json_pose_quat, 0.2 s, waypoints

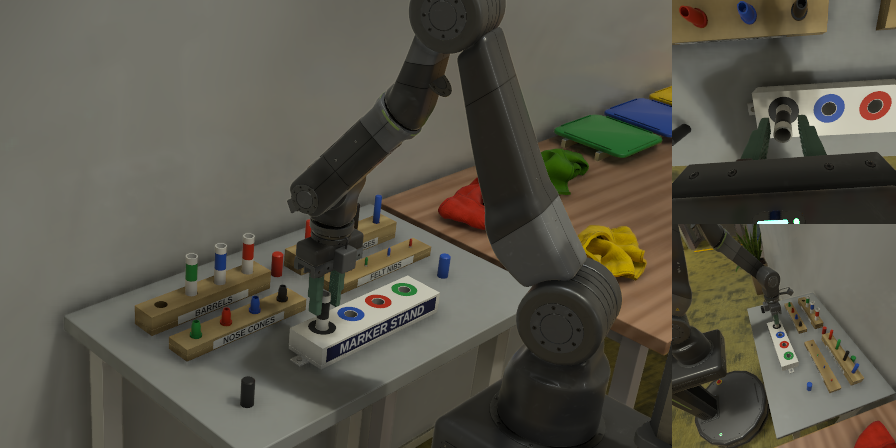R 467 48 89, 0 0 -100, 1 -100 0, 34. Base. Camera -517 1135 960, 60 -67 -44, -72 -69 8
{"arm": {"position": [0.467, 0.048, 0.089], "rotation": [0.000, -1.000, -0.004, -0.002], "gripper": 0.034}, "base": [0.000, 0.000, 0.000]}

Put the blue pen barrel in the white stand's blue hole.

{"arm": {"position": [0.467, 0.048, 0.100]}}
